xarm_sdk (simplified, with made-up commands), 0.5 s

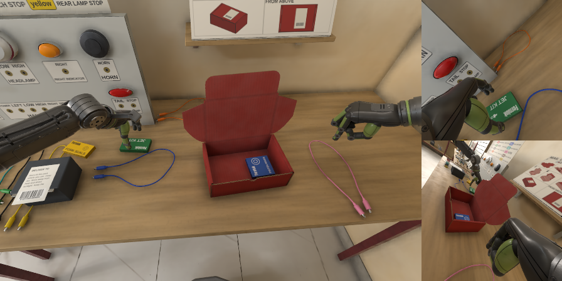R 441 -401 146, 16 23 -96, 57 77 28, 0, tips 21 44 81, 17 47 124, 6 43 74, -10 40 66, -22 39 60. L 598 209 52, 0 0 -100, -99 16 0, 71, tips 15 -5 125, 24 -90 126, 6 -92 125, -10 -40 65, -22 -39 59. Base. Camera 101 -10 544, 67 -7 -74, -11 -99 0
right.set_servo_cartesian([441.1, -401.0, 145.7, 163.6, -0.3, 143.7])
right.set_gripper_position(0)
right.move_thumb(21.2, 43.7, 80.5)
right.move_index(17.3, 46.8, 124.2)
right.move_middle(5.8, 43.3, 74.4)
right.move_ring(-9.7, 40.2, 66.0)
right.move_little(-22.3, 38.8, 59.9)
left.set_servo_cartesian([597.8, 208.6, 51.9, -180.0, -0.2, -99.4])
left.set_gripper_position(632)
left.move_thumb(15.0, -4.8, 125.0)
left.move_index(23.9, -90.4, 125.6)
left.move_middle(6.5, -92.0, 125.4)
left.move_ring(-9.7, -40.3, 65.0)
left.move_little(-21.5, -39.2, 58.6)
base.move(0.0, 0.0, 0.0)

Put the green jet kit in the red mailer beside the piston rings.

right.set_servo_cartesian([441.2, -401.1, 145.7, 163.6, -0.2, 143.7])
right.move_thumb(21.2, 43.8, 80.6)
right.move_index(16.8, 48.2, 125.0)
right.move_middle(5.8, 43.3, 74.3)
right.move_ring(-9.7, 40.2, 65.9)
right.move_little(-22.1, 38.6, 60.3)
left.set_servo_cartesian([597.9, 209.0, 13.3, -179.8, -0.2, -99.4])
left.set_gripper_position(634)
left.move_thumb(15.0, -3.3, 124.9)
left.move_index(23.7, -90.3, 125.5)
left.move_middle(6.5, -89.9, 125.4)
left.move_ring(-9.7, -40.2, 66.1)
left.move_little(-20.6, -39.1, 59.6)
